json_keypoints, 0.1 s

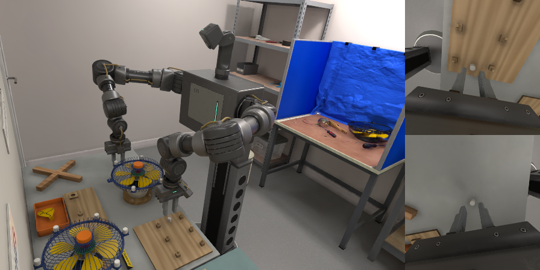R 435 -233 51, 0 0 -100, -99 13 0, 28. L 427 184 59, 0 0 -100, 99 -12 0, 28. Base. Camera 927 823 768, -63 -65 -42, -75 66 11
{"right": {"points": [435.7, -232.9, 171.4, 459.2, -235.9, 51.3, 411.6, -229.7, 51.4]}, "left": {"points": [427.4, 183.9, 179.1, 450.9, 181.0, 59.0, 403.3, 186.9, 59.1]}, "base": [0.0, 0.0, 0.000]}

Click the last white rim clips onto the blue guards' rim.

{"right": {"points": [436.0, -232.9, 146.2, 459.4, -235.9, 26.1, 411.8, -229.8, 26.3]}, "left": {"points": [428.7, 182.7, 154.9, 452.0, 179.9, 34.8, 404.4, 185.8, 35.0]}}
